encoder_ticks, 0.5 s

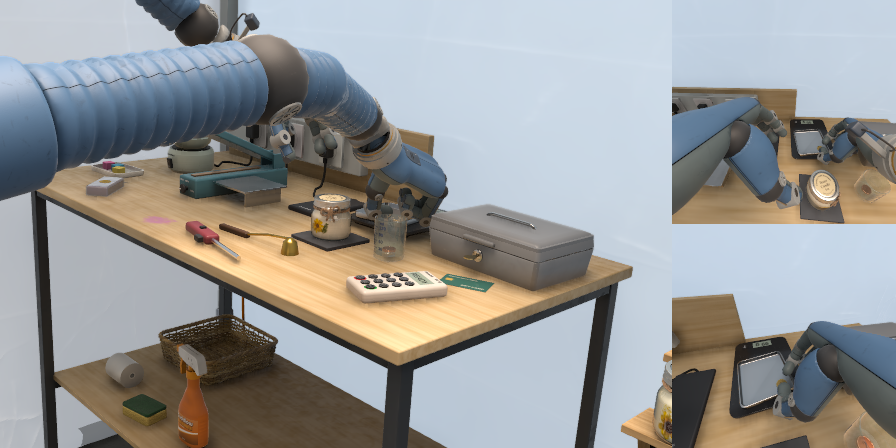R joints 99 -2 49 37 95 35 -88, 1041 8 36, 25 44 -86, 87 -50 0, 8, tips 29 50 176, 32 97 179, 11 70 108, -18 67 97. L joints 135 -4 -3 79 59 -18 -22, 918 156 168, 14 -48 -86, -96 -27 0, 114, tips 26 -7 198, 41 -146 200, 11 -147 199, -18 -65 107. Torso joints 180. Camera -172 -1029 459, 68 68 -27, 72 -70 5
3175,2023,2609,2473,3133,2452,1047,8,29,50,176,32,97,179,11,70,108,-18,67,97,3582,2001,2014,2944,2725,1842,1793,114,26,-7,198,41,-146,200,11,-147,199,-18,-65,107,180

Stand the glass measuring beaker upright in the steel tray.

3174,2023,2609,2472,3133,2452,1047,8,29,51,176,32,99,179,11,70,119,-18,65,106,3582,2001,2013,2944,2725,1841,1793,94,26,-15,198,41,-135,200,11,-135,199,-18,-65,107,180
